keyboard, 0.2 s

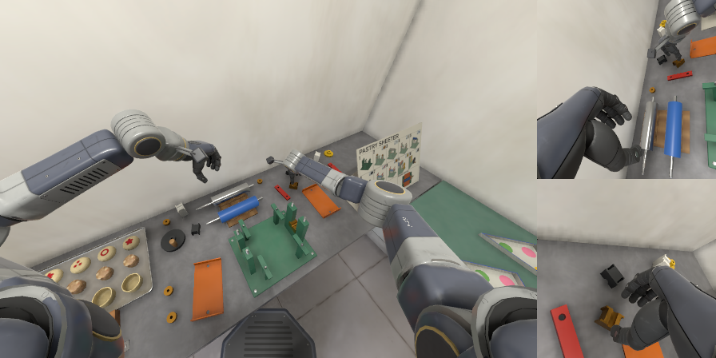R 122 641 581, 5 100 -1, 27 0 96, 43, tips 15 18 125, 21 76 126, 4 76 125, -12 77 122, -27 79 109. L -179 397 380, -1 100 1, -40 1 -92, 40, tips 15 -19 124, 21 -74 125, 4 -75 126, -12 -75 122, -28 -77 110. Base. Head 0 48. Camera 1527, 0 75 67, 100 0 0

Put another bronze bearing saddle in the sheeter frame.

R> w1 L> a44 r6 w9 q6
